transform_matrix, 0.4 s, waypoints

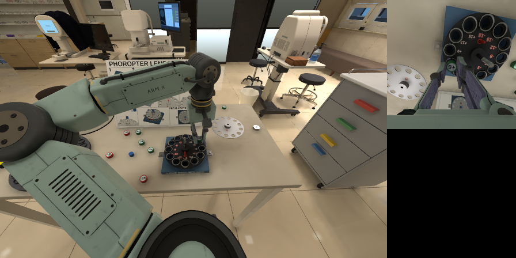R 579 -35 70, 0 1 -100, -16 99 1, 22. Base. Camera 238 -2 434, 72 -2 -69, -3 -100 0
matrix: -0.987 -0.164 0.000 0.579 -0.164 0.986 0.006 -0.035 -0.001 0.006 -1.000 0.070; gripper: 0.022
base: 0.000 0.000 0.000

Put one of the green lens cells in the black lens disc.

matrix: -0.989 -0.150 -0.001 0.580 -0.150 0.989 -0.003 -0.035 0.001 -0.002 -1.000 0.064; gripper: 0.012
